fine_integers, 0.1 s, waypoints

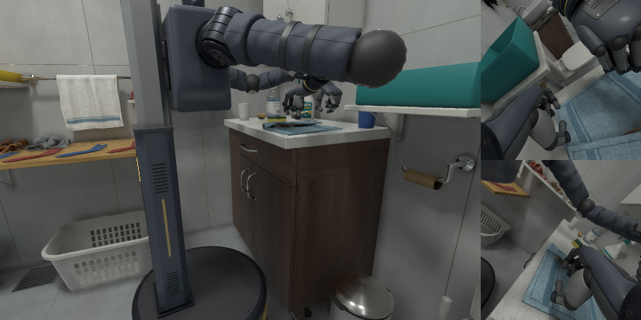R 369 -76 919, 2 28 -96, 4 96 28, 14, tips 18 27 106, 17 68 108, 6 43 74, -10 41 66, -22 39 59. L 539 -70 924, 0 9 -100, 3 100 9, 14, tips 17 -26 107, 17 -68 108, 6 -44 74, -10 -40 66, -21 -39 60. Base. Camera -173 -810 1000, 40 88 -26, 91 -42 -3
36871,-7592,91879,675,30995,4389,1378,1779,2670,10611,1711,6761,10795,643,4335,7400,-954,4069,6592,-2152,3928,5930,53943,-6979,92396,-507,-31350,-1468,1436,1680,-2645,10650,1705,-6782,10821,650,-4381,7435,-1000,-4013,6593,-2119,-3886,5970,0,0,0

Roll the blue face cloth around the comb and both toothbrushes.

36818,-9730,90489,583,31152,3802,1362,1771,2652,10613,1675,6761,10785,640,4344,7353,-954,4072,6606,-2137,3928,5934,53643,-9891,90599,-510,-31347,-1674,1385,1671,-2628,10651,1668,-6781,10811,568,-4348,7402,-1007,-4113,6527,-2120,-3927,5928,-6,0,-4
